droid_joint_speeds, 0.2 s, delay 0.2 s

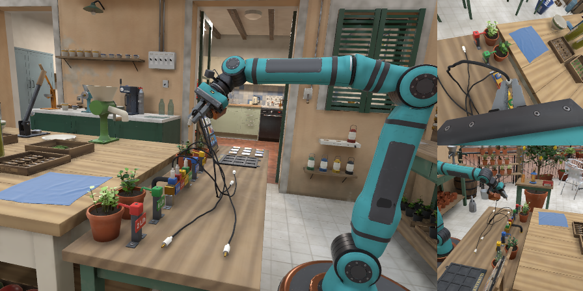R joints 19 -12 104 32 59 85, 644 -89 290, 61 27 -74, 76 -47 45, 10. Camera 581 793 382, -3 -98 -20, -100 2 6

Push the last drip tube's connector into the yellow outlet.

[-0.01, 0.06, 0.33, 0.10, -0.54, 0.96, 1.00]
